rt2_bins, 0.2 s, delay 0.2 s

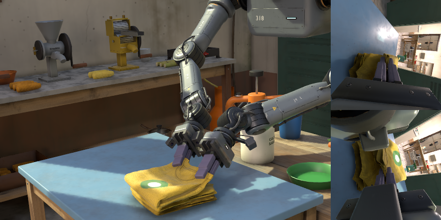R 694 98 851, 81 41 -42, 51 -13 85, 8. L 720 212 853, 85 22 -49, 52 -12 85, 9. Base. Camera 1586 1045 1337, -65 -72 -24, -73 68 -6

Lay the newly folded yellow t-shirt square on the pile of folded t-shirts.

0 128 128 128 128 128 128 241 128 128 128 128 128 128 244 128 128 128
